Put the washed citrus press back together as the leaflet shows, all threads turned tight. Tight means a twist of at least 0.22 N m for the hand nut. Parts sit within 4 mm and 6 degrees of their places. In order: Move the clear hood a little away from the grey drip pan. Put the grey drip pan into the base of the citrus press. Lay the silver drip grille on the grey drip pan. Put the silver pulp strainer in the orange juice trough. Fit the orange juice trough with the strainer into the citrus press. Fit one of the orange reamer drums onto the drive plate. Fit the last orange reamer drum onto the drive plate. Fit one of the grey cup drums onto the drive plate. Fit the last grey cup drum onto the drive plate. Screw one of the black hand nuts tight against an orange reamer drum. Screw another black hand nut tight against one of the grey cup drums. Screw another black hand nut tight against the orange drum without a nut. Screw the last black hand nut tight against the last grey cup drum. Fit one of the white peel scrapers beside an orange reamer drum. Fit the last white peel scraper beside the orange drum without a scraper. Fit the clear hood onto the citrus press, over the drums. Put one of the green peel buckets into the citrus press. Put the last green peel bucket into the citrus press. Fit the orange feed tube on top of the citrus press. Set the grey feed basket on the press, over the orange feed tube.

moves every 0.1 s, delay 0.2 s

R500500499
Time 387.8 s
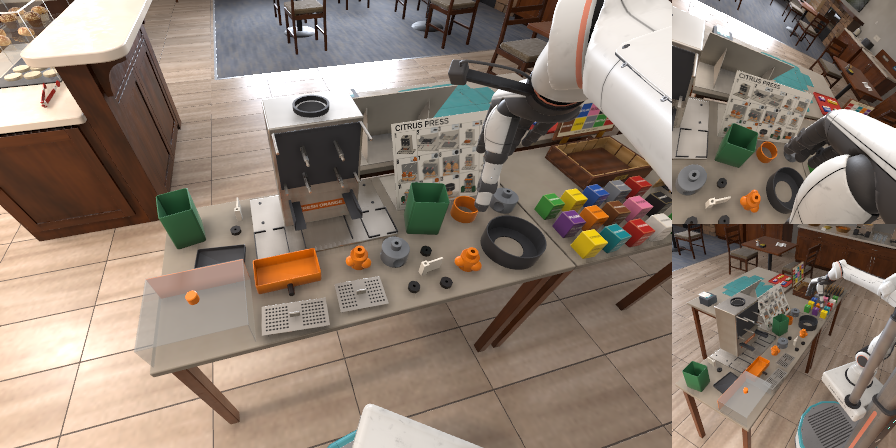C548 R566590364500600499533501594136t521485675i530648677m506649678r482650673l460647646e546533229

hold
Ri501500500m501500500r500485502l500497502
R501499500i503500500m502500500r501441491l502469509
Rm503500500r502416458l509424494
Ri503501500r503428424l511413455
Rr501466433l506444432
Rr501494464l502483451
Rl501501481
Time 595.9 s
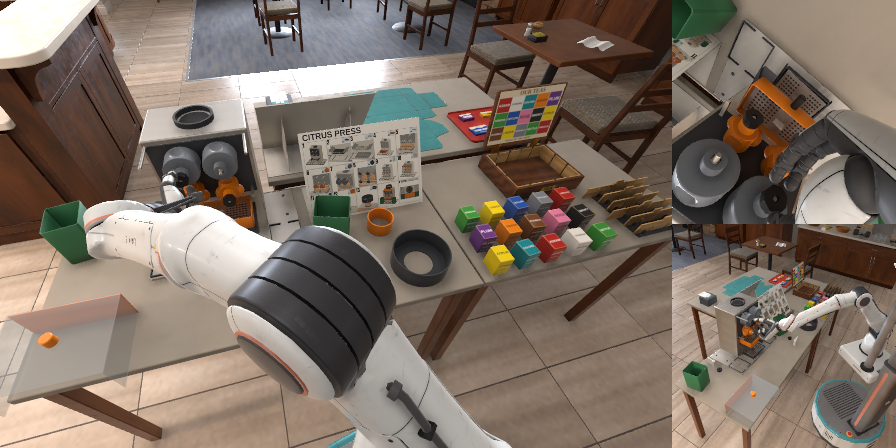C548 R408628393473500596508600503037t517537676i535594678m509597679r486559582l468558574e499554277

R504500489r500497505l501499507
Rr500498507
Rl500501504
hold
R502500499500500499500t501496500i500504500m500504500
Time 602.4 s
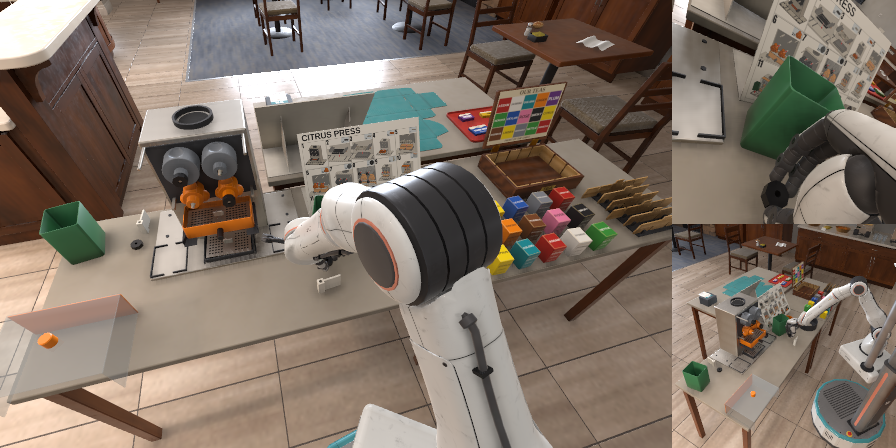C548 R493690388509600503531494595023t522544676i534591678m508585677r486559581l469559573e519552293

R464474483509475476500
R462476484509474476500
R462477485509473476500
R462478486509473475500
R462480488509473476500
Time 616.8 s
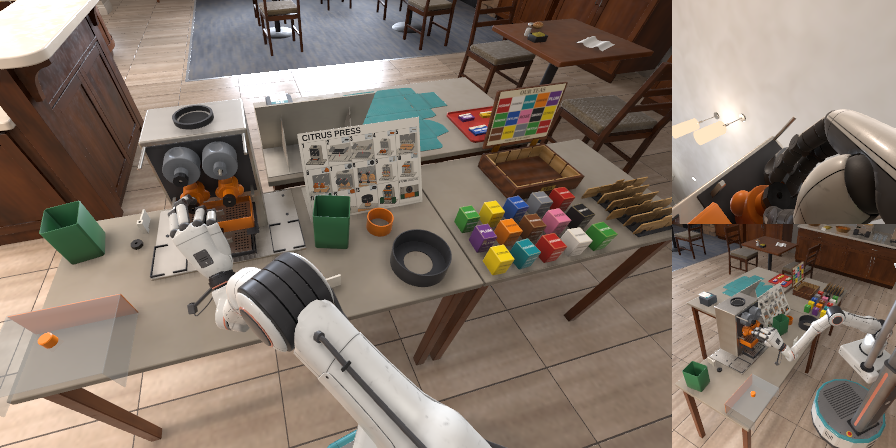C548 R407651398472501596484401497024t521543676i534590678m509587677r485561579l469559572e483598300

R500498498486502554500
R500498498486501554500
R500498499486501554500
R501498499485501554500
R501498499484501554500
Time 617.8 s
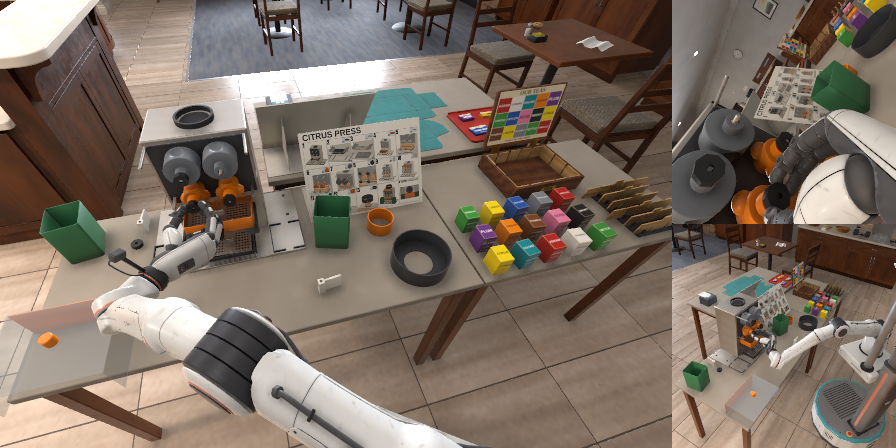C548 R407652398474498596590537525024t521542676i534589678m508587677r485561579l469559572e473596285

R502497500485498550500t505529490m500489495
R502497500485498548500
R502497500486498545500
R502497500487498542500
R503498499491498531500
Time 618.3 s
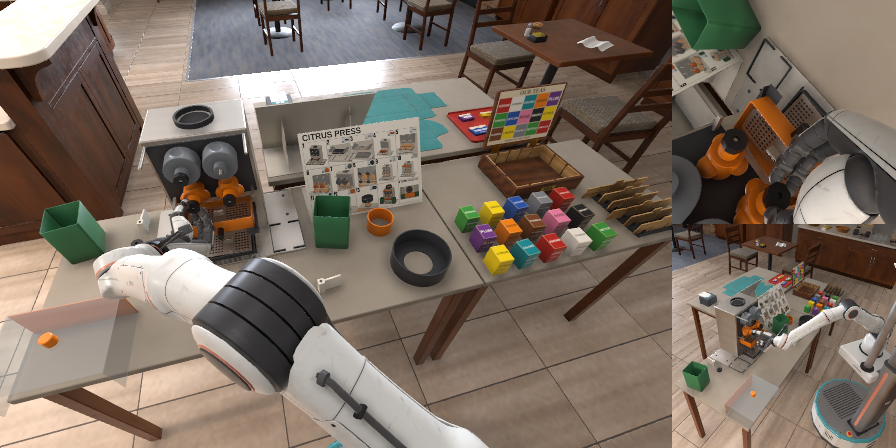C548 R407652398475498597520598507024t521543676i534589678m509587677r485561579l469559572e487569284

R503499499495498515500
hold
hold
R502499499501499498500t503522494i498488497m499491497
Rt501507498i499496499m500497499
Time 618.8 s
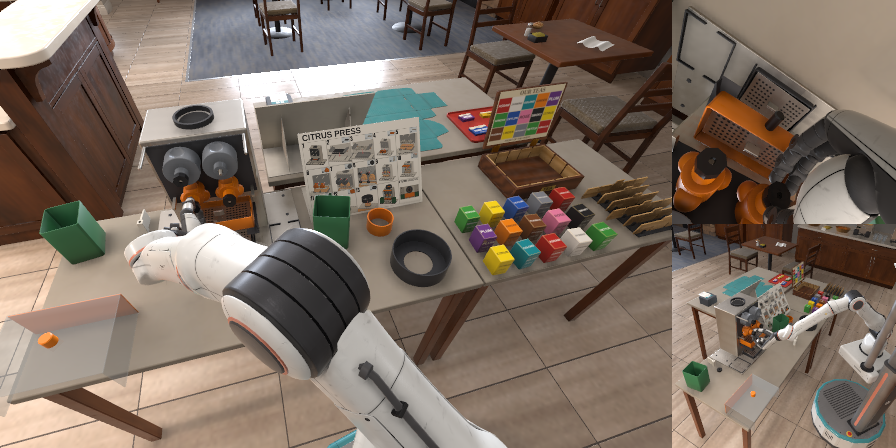C548 R407651398474500597491600498024t521543676i534590678m509587677r485561579l469559572e494563284

Rt500499500i500501500m500501500
R502499499501500498500t500499500i500501500
R502499499502500494500t500499500i500502500m500502500
R502499500503500488500t500498500i500502500m500502500
R501499500507500474500t500495500i500505500m500507500r500499502l500499502
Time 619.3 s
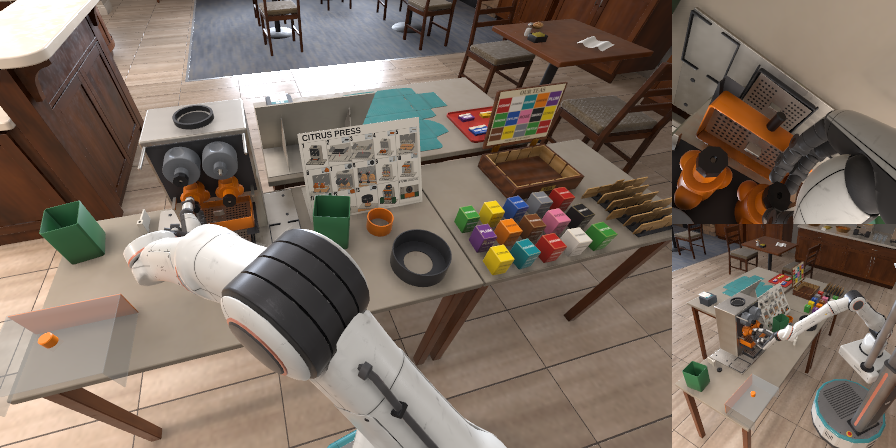C548 R407651397473500596496600499029t521541676i534592678m509590678r485561579l469559572e493563284

R501500500511501459500m500507500r501496505
R500500499514501452500t500498501i499503500m500506500r500497509l501497507
R500500498515501450500m500502500r500499506l501499504
R501499499515502450500r500500504l501498508
R501499499516502449500m500499500r500500503
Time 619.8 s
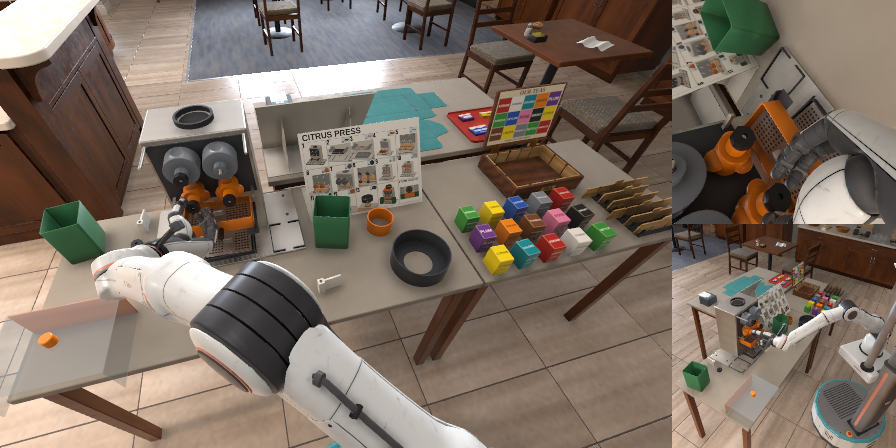C548 R407652398472501596564575518040t521536677i534597678m509598678r486557587l469556578e480580284

R500500499517502448500l501499505
R500500499517501448500r500500503
R501499499517501448500r500500503l501500502
R502498499517501449500r500500503
R501499499517500448500
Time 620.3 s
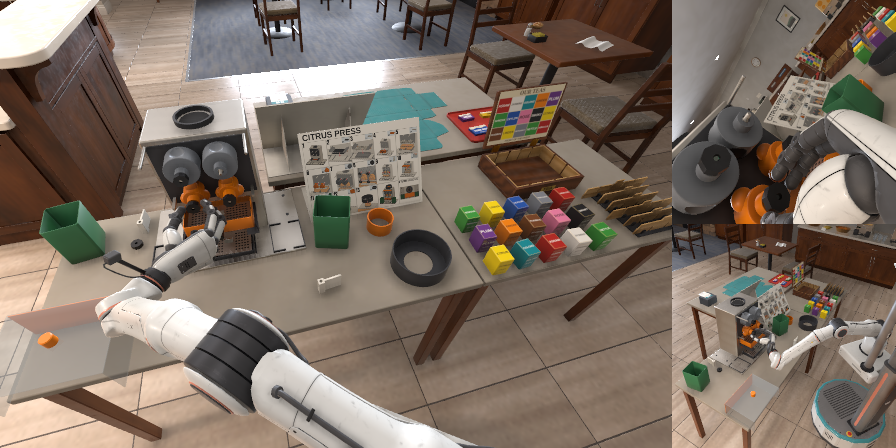C548 R407651398474502596593472526039t521537677i533597678m509597678r486557592l470555584e471606286

R501500500517500447500
R501500499516500448500t500500499
R501500499516499448500
R500498500516499448500
R501500500515499447500
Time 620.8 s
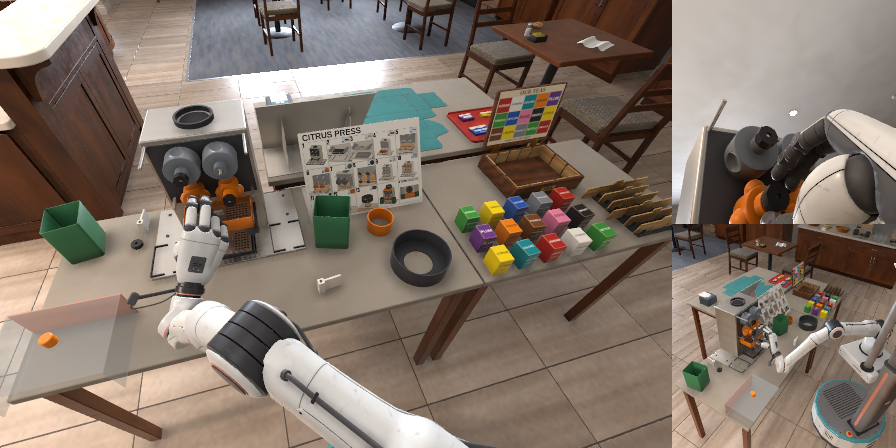C548 R407651398475501597534406509039t521537676i533597678m509597678r486557593l470555585e476608294

R501500499514499450500
R501499499513498452500
R501499499512498454500
R502499499511498454500
R501499499511499454500
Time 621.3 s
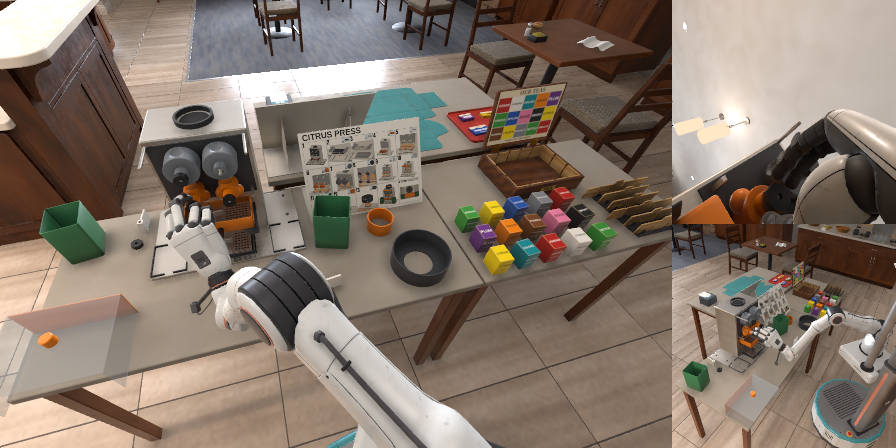C548 R407651398475498597444419484039t521537676i533597678m509597678r486557593l470555585e488590302

R501498498510499455500
R501499498510498455500
R502499498509498456500
R502499498508499456500
R501498498508500459500
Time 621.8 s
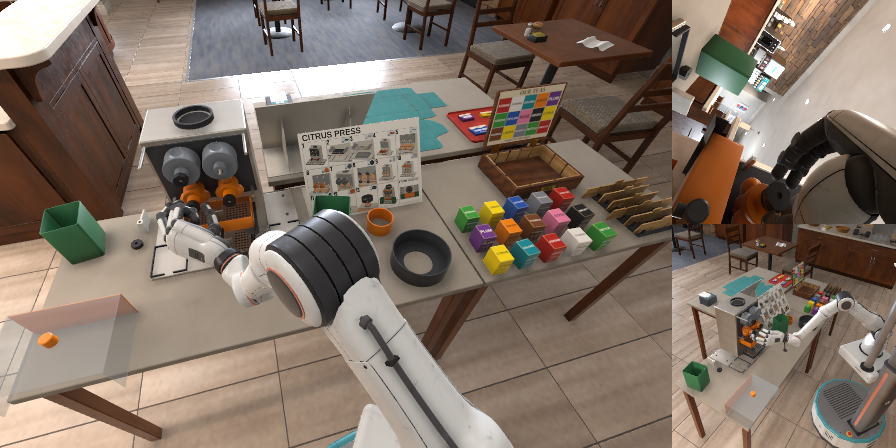C548 R407651398474497597404492474039t521537676i533597678m509597678r486557593l470555585e499569298

R501498498506500466500
R501499498505500473500
R501498499505500475500
R500498498504500477500
R500498498502500486500
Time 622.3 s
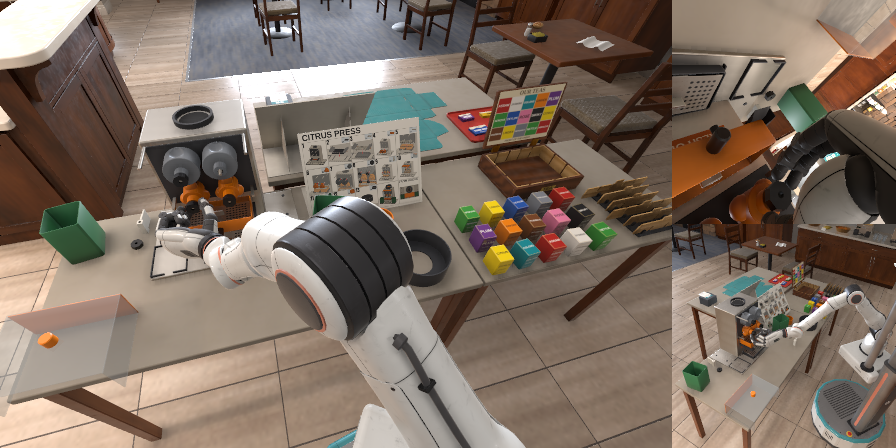C548 R407651398473498596419554479039t521537676i533597678m509597678r486557593l470555585e503559290

R500498499500500495500
hold
hold
Rt500501500i500497500m500498500
R501499499t500504500i500494500m500495500
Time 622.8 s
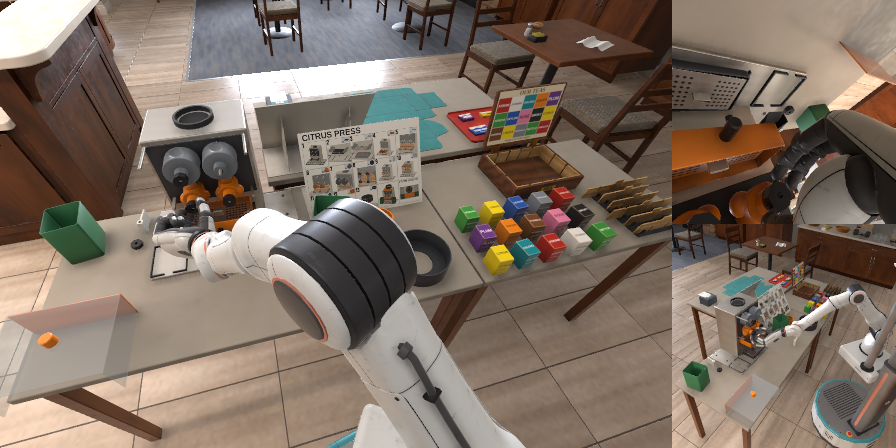C548 R407651398473499596427565480039t521537676i533597678m509597678r486557593l470555585e503558288

hold
Ri500494500m500495500
Rt500503501i500499500m500495500
Rm500495500
Rt500499500m500495500
Rt500505498i500495499m500498499l500500499
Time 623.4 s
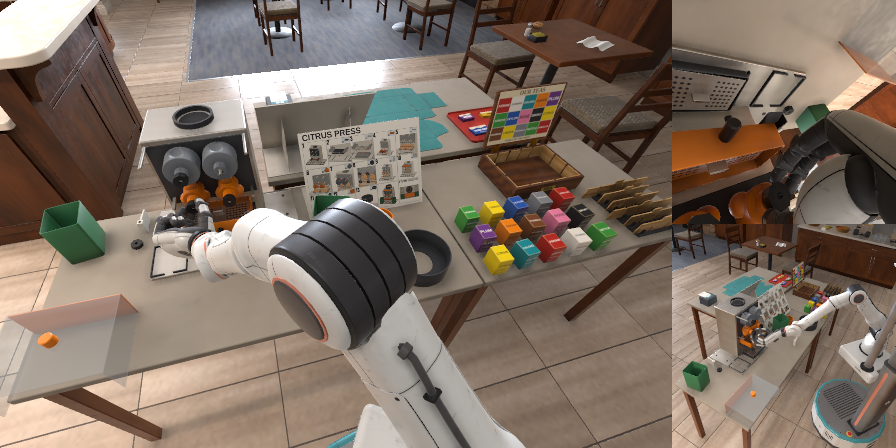C548 R407651398473499596426565480029t521540677i534591679m509590678r486557593l470555585e503558288

Rt501517495i499489497m500493497r500500497l500500497
Rt502523493i498487496m500491495r500500496l501500496
R501499499500500501500r500500496l501501496
R501499499498500509500t502521494i498488497m500491496r500500496l501501496
R502499499495500519500r500500496l501501496
R502499499494500524500t503522493i498487496m499490496r500501496
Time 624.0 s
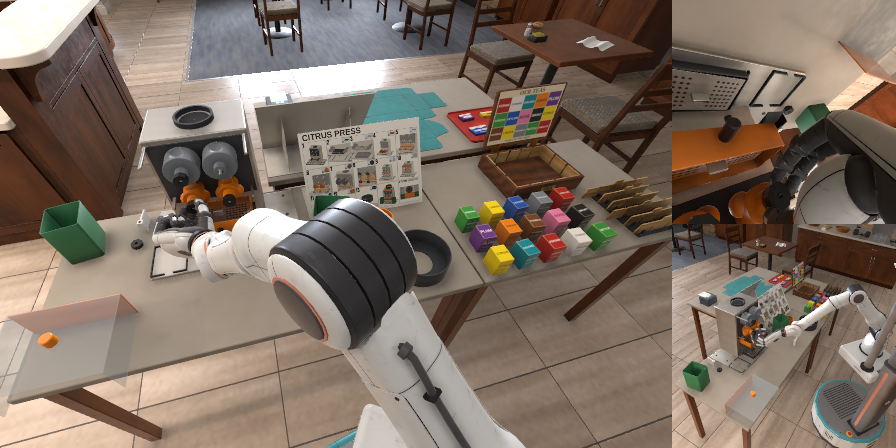C548 R407651398473499596425563479025t521543676i534590678m509588677r486557589l470556581e503558289

R501499499493500525500t504527492i498485495m499488495r500501496l500501497
R501499499492499531500t505530490i497483494m499486494r500501496l500501497
R501499499491499538500r499501496l500501497
R501500499491500541500i497484495r499501497l500501497
R501500499491500542500r499501497
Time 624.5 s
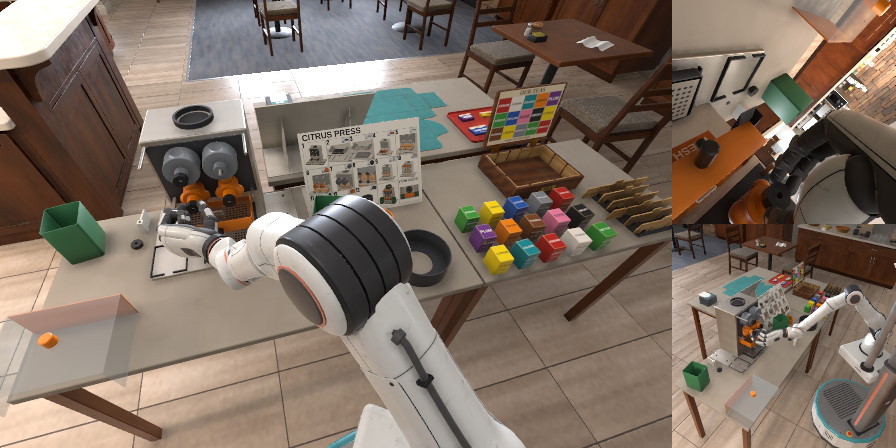C548 R407651398473501596404507473024t520543676i534589678m509588677r486558583l470558575e502564295

R501500499490500544500
R501500499490500545500r500502499l500501499
R500500499490501546500
R500500499490501546500
R500500498490501546500
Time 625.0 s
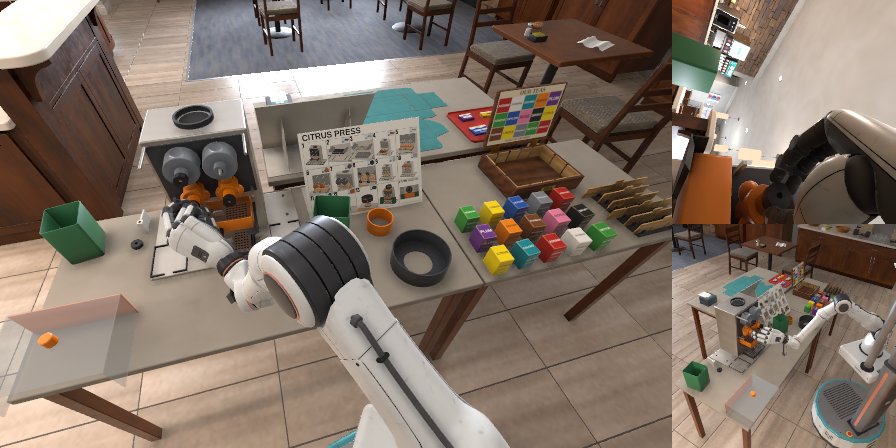C548 R407651398472502596426436480024t521543676i534590678m509587677r486560580l469559573e492584303

R500499499490502547500
R500499499489502549500
R500499498488502550500
R500498498487502551500
R500498498487502550500
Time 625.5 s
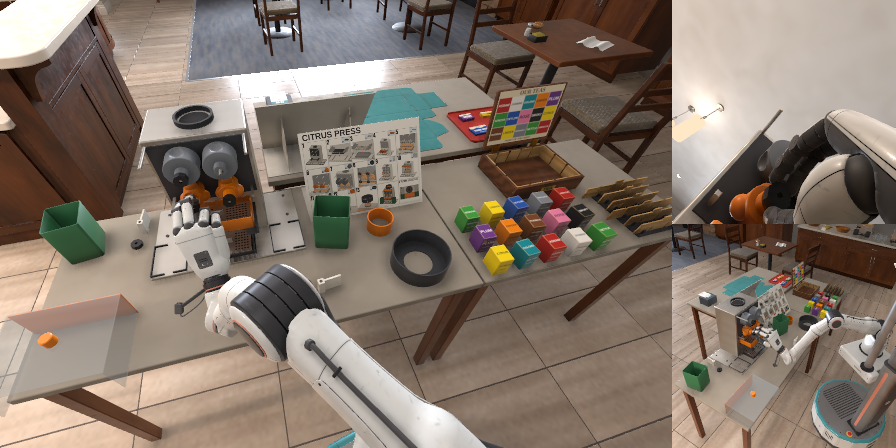C548 R407652398472501596504400502024t521543676i534589678m509587677r486560580l469560572e479605297

R500498498487502550500
R501498499486501551500
R501498499486501550500
R501498499486501550500
R501497499485500550500
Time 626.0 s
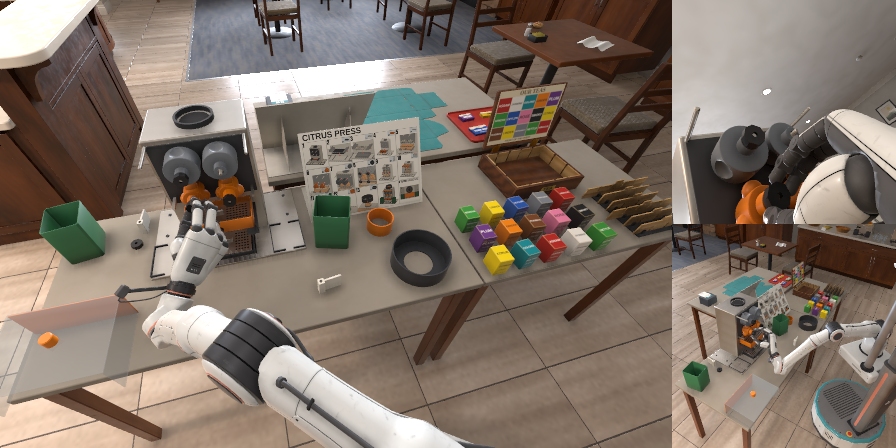C548 R407652398473499596583449523024t521543676i534589678m509587677r486560580l469560572e472611288

R501497499485499549500
R501497499485499549500
R501498499485499549500
R502498499485499548500
R502497499489499534500
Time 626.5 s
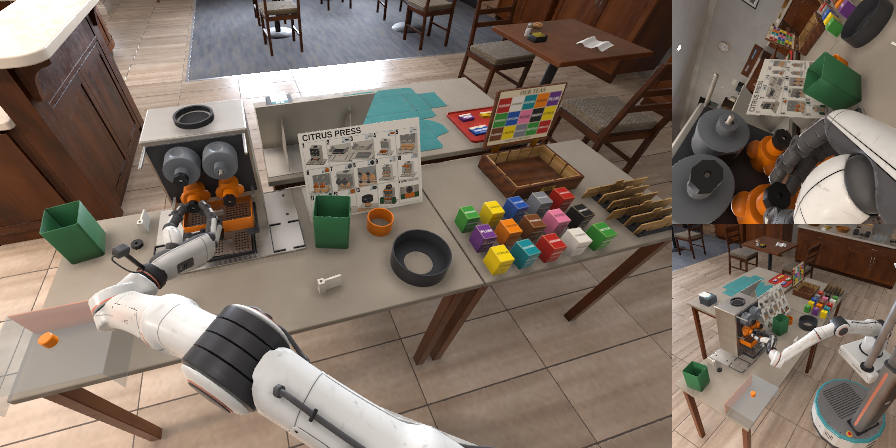C548 R407652398473498596587543525024t520543676i534589678m509587677r486560580l469560572e475591285

R502498499494499514500
R502498499t507530490i497484495m500488495r500501499
hold
Rt506527491i498485495m500489496
Rt502513497i499493498m500495498
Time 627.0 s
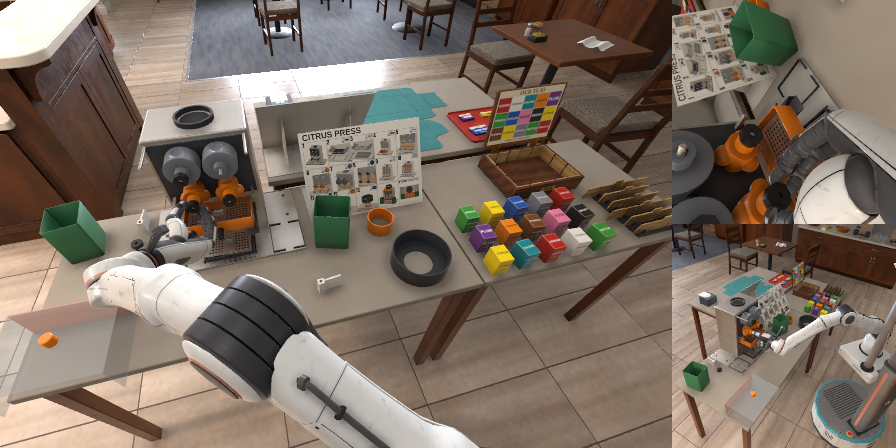C548 R407652398474500596562577517024t521543676i534589678m509587677r486561580l469560572e480581284

R502498499501500498500t499500500i501500500m499500500r500499500
Rt499499500i500501500m500501500
R502498499501500498500t499499500i500502500m500502500
R502498499501500495500t500498500i499502500m500502500
R501499499502500491500t500497500i499504500m500503500
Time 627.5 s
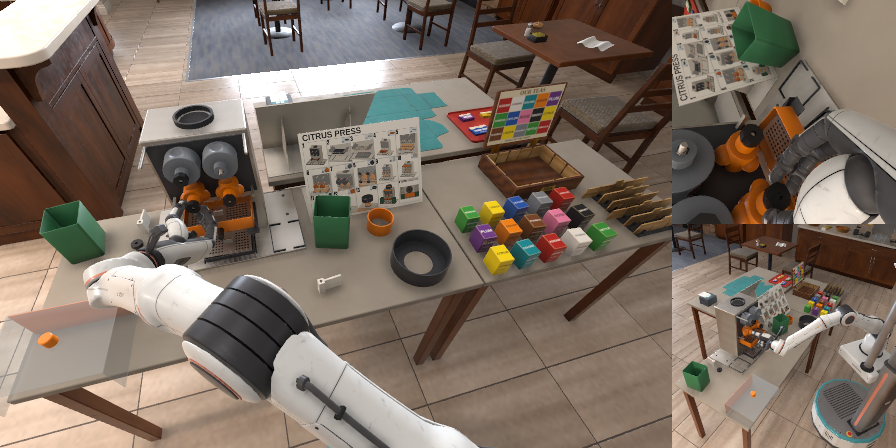C548 R407651398474500596564575518030t520540677i534592678m509590678r486560580l469560572e479581284

R501500500506500477500t501495500i500505500m500507500r500497504l501498505
R501500500512500459500t501497500m500507500r500498509l500498504
R501500500515500449500r500498507l501497508
R501500499516501447500m500501500l500499505
R501499499516501447500r500500503l500501504
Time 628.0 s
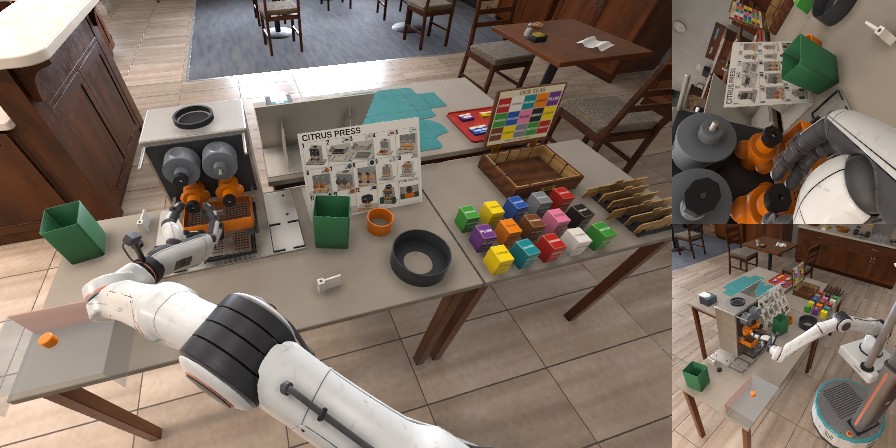C548 R407651398473501596593527526040t521536677i534597678m508598678r486557587l469557577e473596285

R501500499517501447500r500500503l500500502
R502499500517500448500l501500502
R502501500516500448500r500500503
R501500499516500447500r500500503l501500502
R501500499516500447500r500500503l500499502
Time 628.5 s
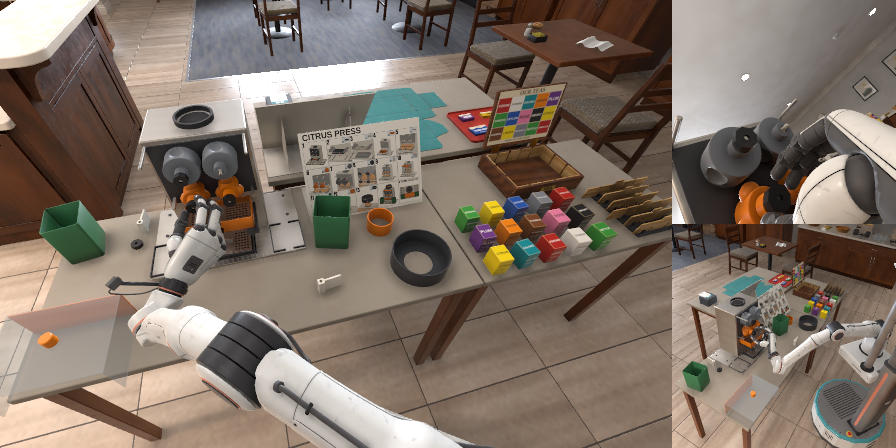C548 R407651398474501597569431520040t521536677i534597678m509597678r486557591l469557582e473610290

R501499500516499447500
R502500500516499447500l500499501
R502500500515499449500
R502500499513499452500l501500500
R502499499512499453500
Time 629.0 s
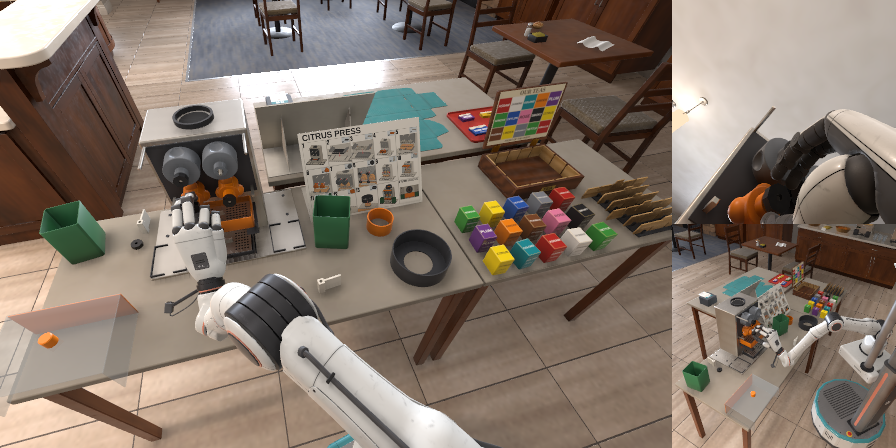C548 R407651398475499597478403493040t521536677i534597678m509597678r486557594l469555585e483599300

R502499499512499453500
R502499499511498453500
R502499499510498454500
R502499499510499455500
R502499499509499456500
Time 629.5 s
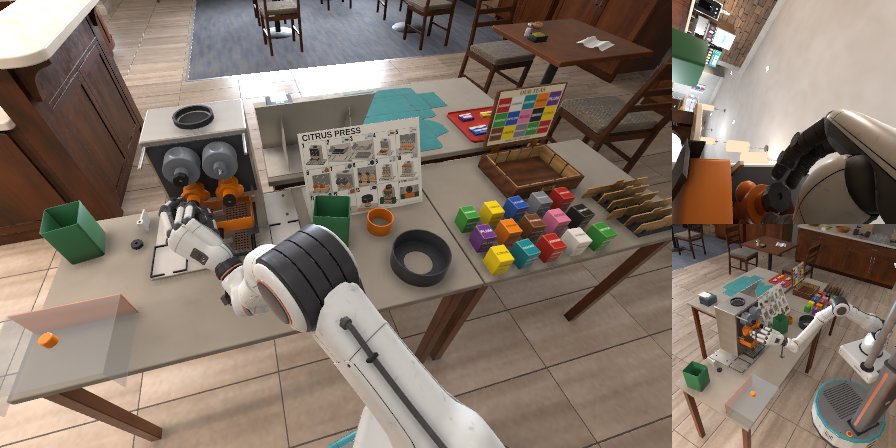C548 R407651398475497597412459476040t521536677i534597678m509597678r486557594l470556585e495577301

R501498498509499457500
R502498498508500460500
R502499498506500466500
R501498498505500472500
R501498499504500475500
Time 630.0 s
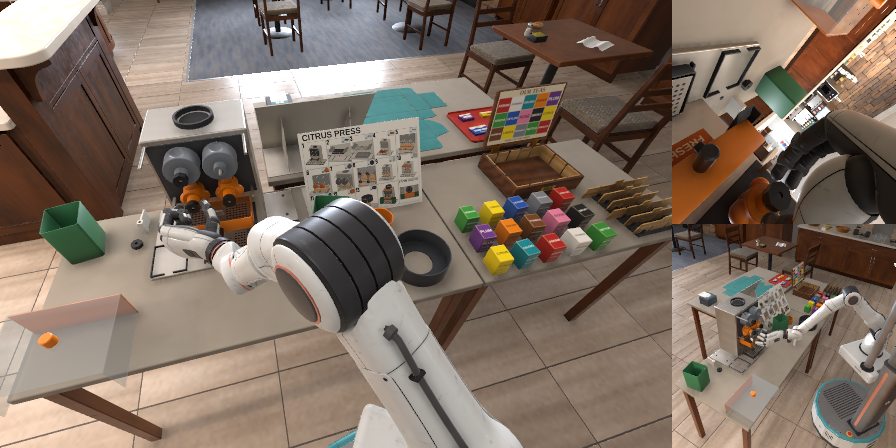C548 R407651398473497596410535476040t521536677i534597678m509597678r486557594l470556585e502561292

R500498499504501477500
R500499499502501484500
R500499498500500494500
hold
hold
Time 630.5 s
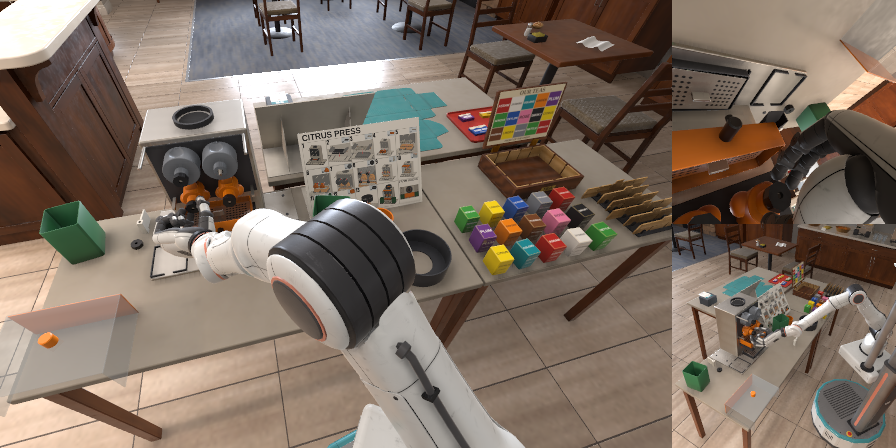C548 R407651398473499596427565480040t521536677i534597678m509597678r486557594l470556585e503558288

Rt500502500i500497499m500499500
Rt500505500i500493499m500495500
Ri500494500
Rt500504500i500496500m500495500
Rt500504500i500499500m500495500
Rt500499500i500501500
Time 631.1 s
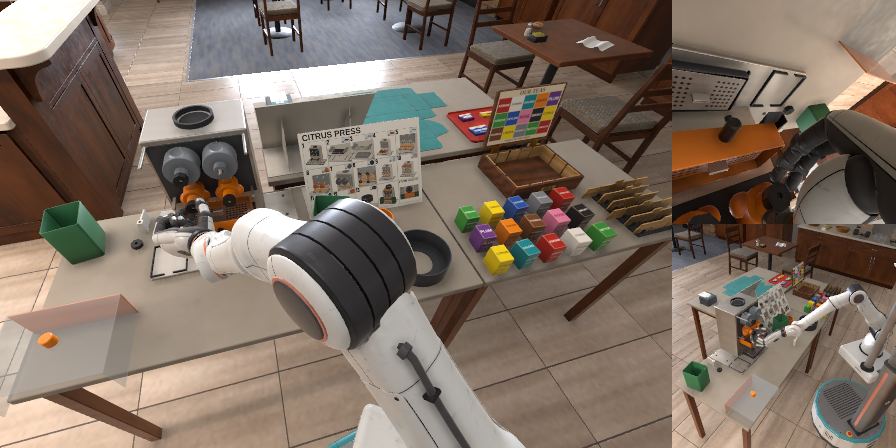C548 R407651398473500596426565480031t521540677i534591678m509593678r486557594l470556585e503558288

Rm500495500
Rt500504499i499498500m500499500
Rt501517496i499492498m500494497r499500497l500500497
Rt502522494i498489497m500492496r500500496l501500496
R501499500500500501500m500491496r500500496
R501499500498500508500t502521494i498490497m500491496r500500496l501501496
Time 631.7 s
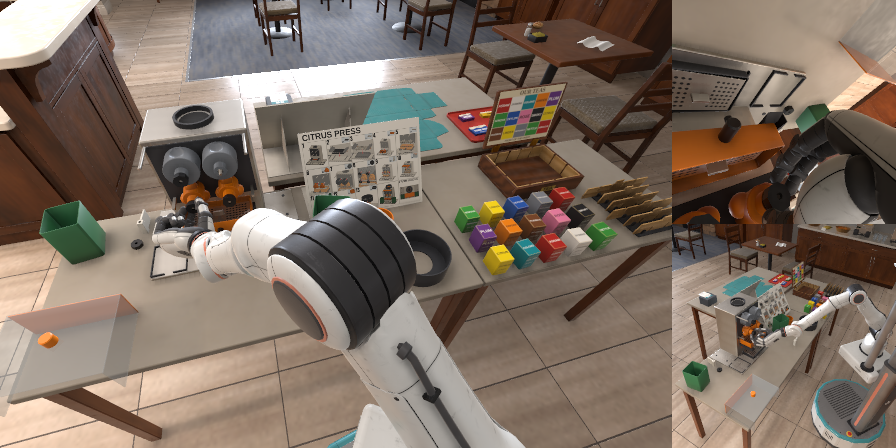C548 R407651398473500596426565480026t521542676i534590678m509589678r486557592l470556583e503558288

R501499500495500518500i499489497r500500496
R501499499494500524500t503524492i499488496m499489495r500500496l501501497
R501499499494499525500t503527491i498487496m499488495r500501496l500501497
R501499499493499529500t504530490i497485495m499487494r500501496l500501497
R501500499491499537500r499501496l500501497
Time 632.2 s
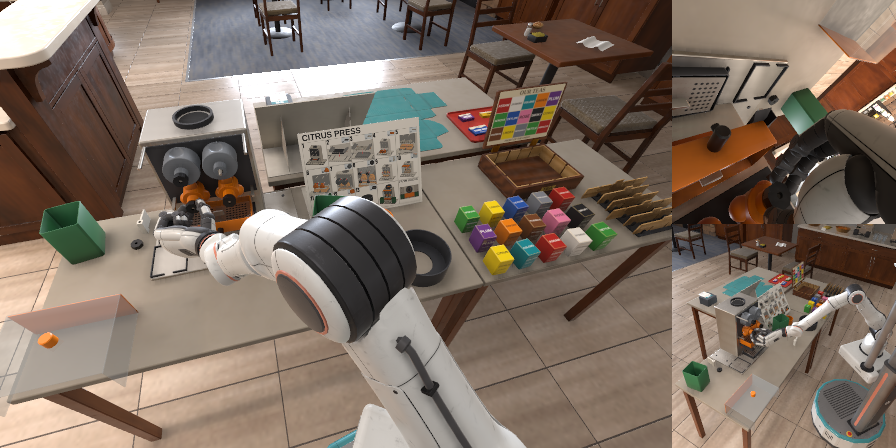C548 R407651398474500596412541476025t521543676i534590678m509588677r486557586l470557578e503560292

R501500499490500541500t504529490r499501497l500501497
R501499499491500542500m500487495r499501497
R501499499491500543500
R500499499491500544500r500502499l500501499
R500499499490500545500
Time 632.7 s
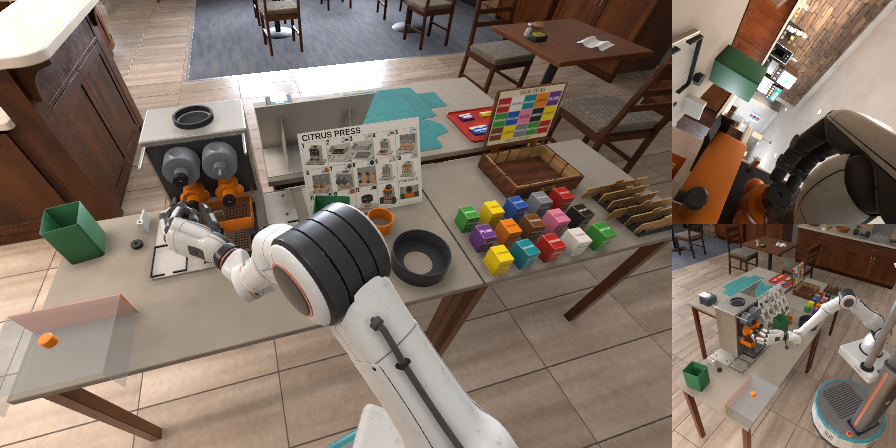C548 R407651398473501596409468475024t521543676i533590678m509588677r486558581l469559573e497574301

R500499498490501546500
R500499498490502546500r499502499
R500499499490502547500
R500499499489502550500
R500498498488502552500
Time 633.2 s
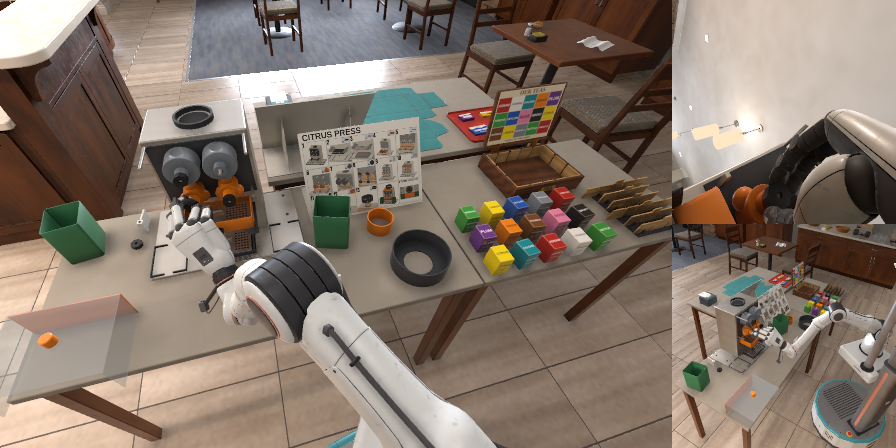C548 R407652398472502596466406492024t521543676i533590678m509587677r486561580l469560573e484597301

R500498498487502552500
R500498498487502552500
R501498498486501552500
R501497499486501552500
R501497499485501552500
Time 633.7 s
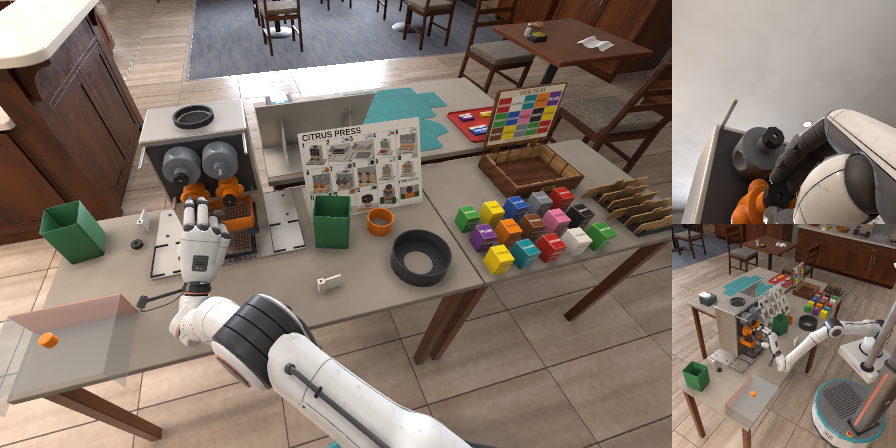C548 R407652398472500596558420516024t521543676i533590678m509587677r485561580l469560572e474611291

R501497498485501552500
R501497499485500552500
R501498499485500551500
R502498499484500551500
R502498499484499552500
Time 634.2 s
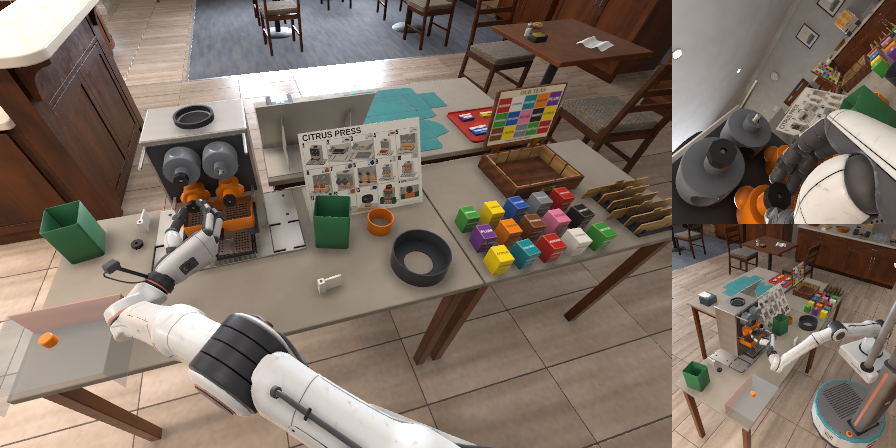C548 R407652398473498596596510527024t519543676i533589678m509588677r485561580l469560572e472601285

R502498499484498552500t508530490i498487496
R502499499485498548500
R501499499487498539500
R501499499490498529500t515530490
R502498499492498523500t518530490m499484493
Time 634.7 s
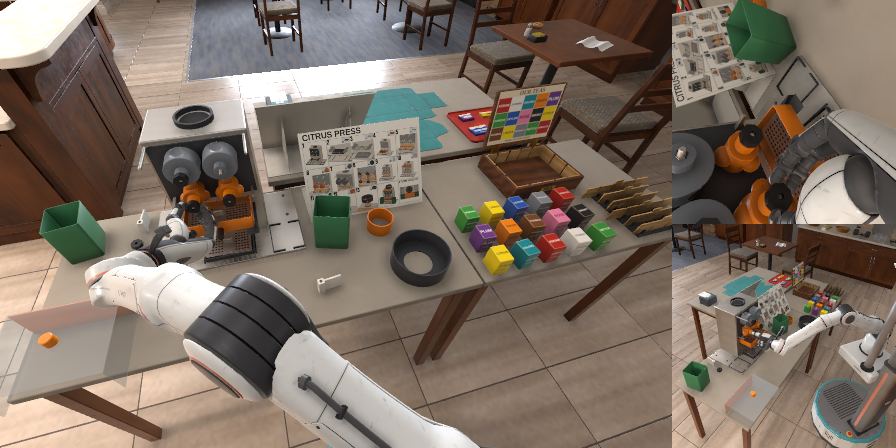C548 R407651398474498597547587514024t512544675i534588677m509590678r485561580l469560572e483575284

R502499499494498517500
R502499498496499510500t520529491i496486496m499486494
hold
hold
R500500499499499506500
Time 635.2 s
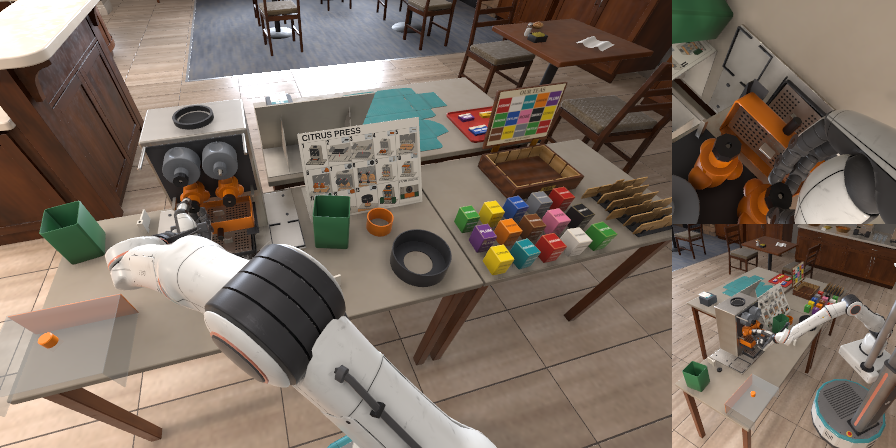C548 R407651398474500597518598505024t518544676i535588678m508590678r485561580l469560572e489568284

R500500499497499511500
R500500499495499518500
R500499499494499525500t515530490i496487495m500484493
R499499499494498524500
R499499499494498520500
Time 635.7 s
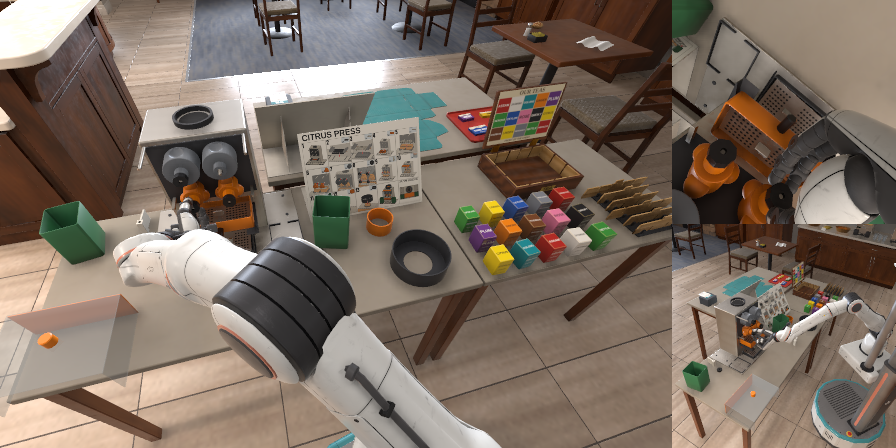C548 R407651398474499597499600500024t517544676i535587678m508590678r485561580l469560572e493563284

R502499499496499512500
hold
hold
Rt512523493i498488496m499489496
R502500499500500502500t504508498i499496499m500496499
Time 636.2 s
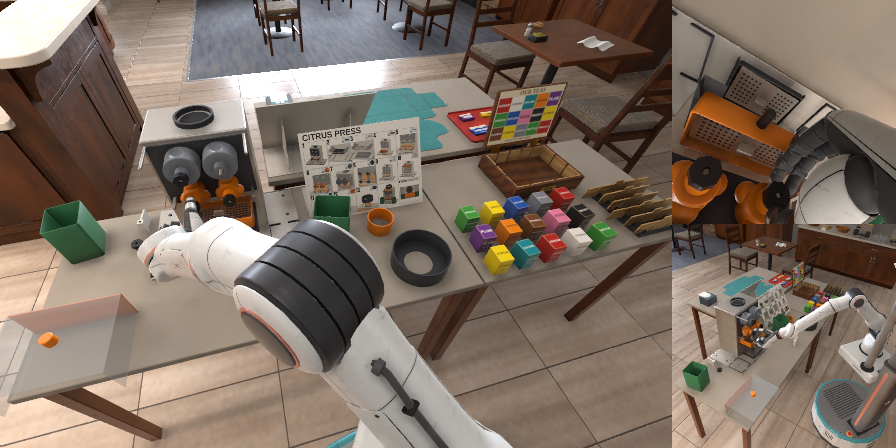C548 R407651398473500596476597494025t518543676i534589678m509589677r485561580l469560572e496560285

Rt500499500i500501500m500501500
Rt500499500i500502500m500501500
R503499500500500500500t501499500i500502500m500502500
R503499497t501499500i500502500m500502500
R505499487t502495500i500505500m500506500r500499502l500499502
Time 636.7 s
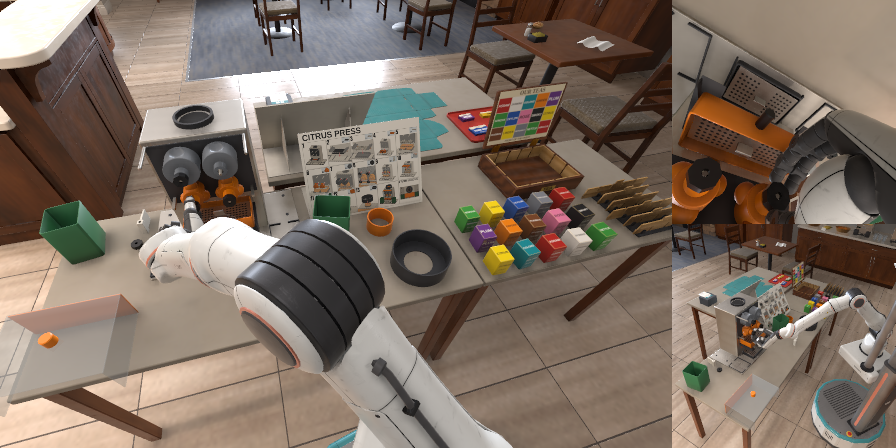C548 R407651398473499596475597494029t517541676i534591678m509590678r485561580l469560572e496560285

R507499477t503495500r500500505l500500504
R508499474t503496500r500498505l500498505
R506499479t502499500r501495506l502497508
R503499489t501501500i499500500r501497506
Rr500498505l501500504
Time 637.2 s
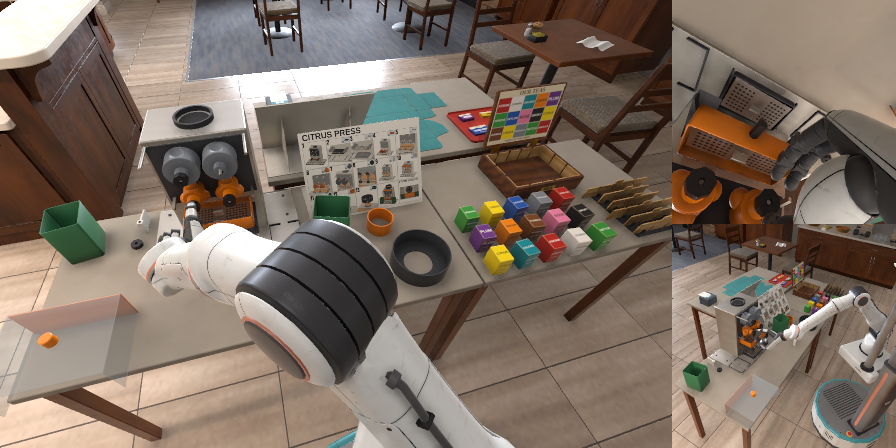C548 R409651389473500596475597493040t521535676i534596678m509596678r485559585l468558577e499555280

Rr500500503l500500503
Rr500500503
R500499497500499500500t500497500i500504500m500503500r500500503
R492500488501492498500t500491500i500509500m500509500l501499501
R483500478503484495500t500489500i500511500m500511500r500501502
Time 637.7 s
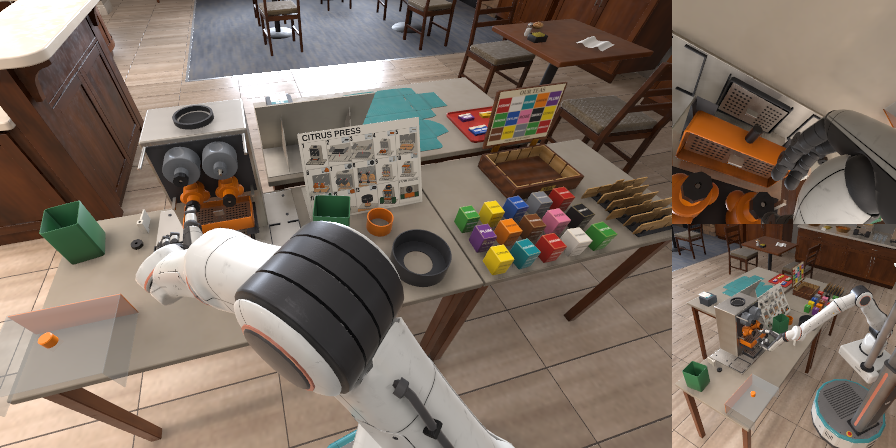C548 R410651387473500596475597494039t521536676i533596678m509597678r486556592l469556584e499555279

R478500471504479493500
R476500468504478493500
R478501471503479493500
R482501475503482494500
R486501481502486496500
